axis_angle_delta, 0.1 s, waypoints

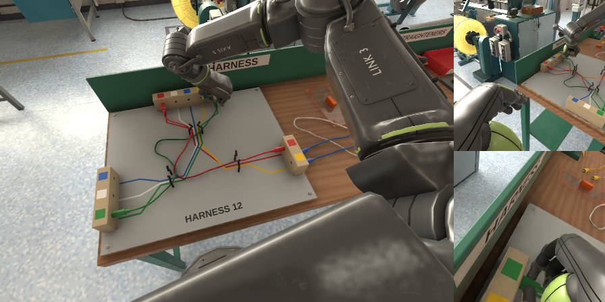R 553 -180 33, 21 9 -97, -16 -98 -12, 0, tips 17 36 106, 18 57 108, 6 45 62, -10 42 56, -22 42 50. L 393 457 258, -34 -51 -79, -77 64 -8, 96, tips 15 12 123, 21 -106 124, 4 -106 125, -13 -107 122, -28 -104 102. Base. Head -23 57. Camera 85 -24 488, 51 -22 -83, -39 -92 0

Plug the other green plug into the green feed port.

right position: 1.0 -0.1 0.0; rotation: -0.03 -0.16 -0.99 3.3; gripper: 0.0; thumb: 0.4 2.1 -1.4; index: 0.5 -2.2 -1.7; middle: 0.0 -0.1 0.1; ring: 0.0 0.0 0.0; little: 0.1 -0.1 0.1
left position: 0.0 0.0 0.0; rotation: 0.69 -0.29 0.66 0.8
base: 0.0 0.0 0.0
head: 1.0 -0.3
